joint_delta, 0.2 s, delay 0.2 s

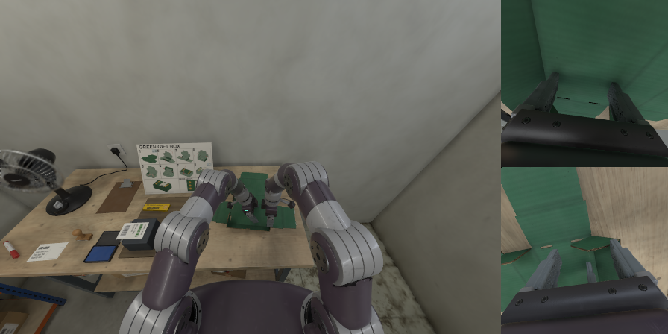R joints -14 33 39 77 1 34 -71, 453 -90 74, -5 0 -100, -99 10 4, 81. L joints -15 58 24 67 43 34 -115, 505 -20 19, -2 -40 -92, 100 -5 0, 81. Torso joints 838. Base. Camera 19 2 819, 73 1 -69, 1 -100 0

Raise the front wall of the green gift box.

R513558464431490526494488 L498513504492506495490501 T499 B500500500
